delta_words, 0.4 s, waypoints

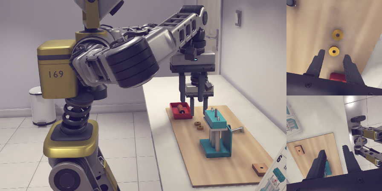R 121 289 924, 0 100 0, -100 0 -5, 36. L 216 510 1416, 0 100 0, -100 0 -5, 41. Base. Camera 581, -1 29 96, 100 3 0

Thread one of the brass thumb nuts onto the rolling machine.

R right 0 L left 1 down 9 away 8 tipaway 0
